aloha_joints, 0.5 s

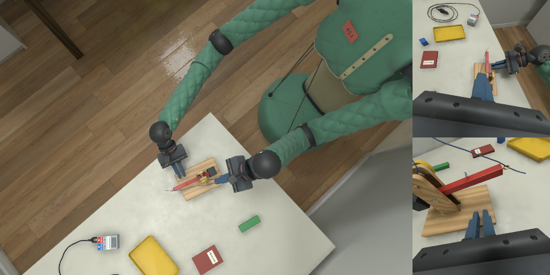R joints 36 18 -33 83 -105 72 -54, 863 0 33, 10 79 -61, 99 -13 0, 9. L joints 23 -9 -5 124 2 -104 167, 762 113 237, 66 -20 -72, -33 -95 -3, 0. Torso joints 723. Camera 834 149 1320, -11 -17 -98, -84 55 0
[0.399, -0.159, -0.084, 2.158, 0.028, -1.814, 2.910, 0.00, 0.625, 0.313, -0.581, 1.453, -1.841, 1.255, -0.944, 0.08, 0.723]

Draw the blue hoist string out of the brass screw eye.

[0.193, -0.117, -0.098, 2.264, 0.061, -1.729, 2.931, 0.00, 0.626, 0.312, -0.586, 1.447, -1.846, 1.257, -0.943, 0.09, 0.722]
